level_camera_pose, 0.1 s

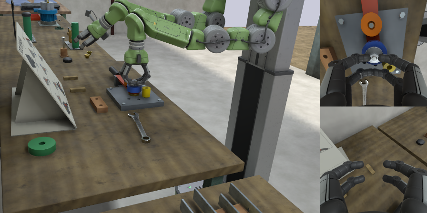R -334 364 1505, -72 67 18, 24 0 97, 39, tips 19 -27 130, 18 28 130, -18 27 130, -18 -28 130. L -71 463 1287, 0 100 0, 95 0 30, 13, tips 19 15 130, 18 -14 130, -18 -7 130, -18 4 130. Base. Camera 1424, 3 39 92, 100 -7 0
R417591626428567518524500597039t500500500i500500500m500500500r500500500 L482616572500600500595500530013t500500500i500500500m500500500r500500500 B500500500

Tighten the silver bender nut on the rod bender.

Rm500501500 L480616572500600500599500483000t500491495i500513493m500512492r500488492
